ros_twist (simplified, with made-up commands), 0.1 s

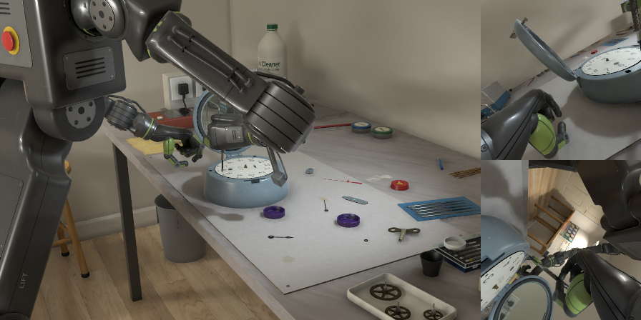R 366 -133 161, 66 74 -14, -75 65 -7, 0, tips 19 36 106, 19 52 108, 7 45 63, -10 43 56, -22 42 51. L 448 44 25, 16 -34 -93, -83 47 -31, 3, tips 17 -34 107, 18 -60 107, 6 -43 74, -10 -40 66, -21 -39 59. Base. Camera -638 -989 554, 74 59 -33, 61 -79 -4

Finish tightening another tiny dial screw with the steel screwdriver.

right_twist: {linear: {x: 0.060, y: -0.044, z: 0.019}, angular: {x: 0.00, y: 0.01, z: 0.36}}
right_gripper: {position: 0.000}
right_thumb: {thumb_x: 0.000, thumb_y: 0.000, thumb_z: 0.000}
right_index: {index_x: 0.000, index_y: 0.000, index_z: 0.000}
right_middle: {middle_x: 0.000, middle_y: 0.000, middle_z: 0.000}
right_ring: {ring_x: 0.000, ring_y: 0.000, ring_z: 0.000}
right_little: {little_x: 0.000, little_y: 0.000, little_z: 0.000}
left_twist: {linear: {x: 0.000, y: 0.000, z: 0.000}, angular: {x: 0.00, y: 0.00, z: 0.00}}
left_gripper: {position: 0.003}
left_thumb: {thumb_x: 0.000, thumb_y: 0.000, thumb_z: 0.000}
left_index: {index_x: 0.000, index_y: 0.000, index_z: 0.000}
left_middle: {middle_x: 0.000, middle_y: 0.000, middle_z: 0.000}
left_ring: {ring_x: 0.000, ring_y: 0.000, ring_z: 0.000}
left_little: {little_x: 0.000, little_y: 0.000, little_z: 0.000}
cmd_vel: {linear: {x: 0.000, y: 0.000}, angular: {z: 0.00}}
